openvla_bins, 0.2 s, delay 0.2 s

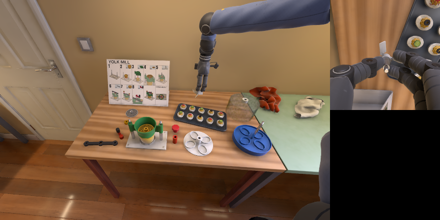R 221 -148 872, 1 74 68, -7 67 -74, 9, tips 0 -12 175, 15 24 178, -15 14 175. Base. Camera 619, 0 -74 -67

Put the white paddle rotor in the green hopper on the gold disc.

102 137 101 128 133 132 0 128 128 128 128 128 128 128 128 128 128 128 128
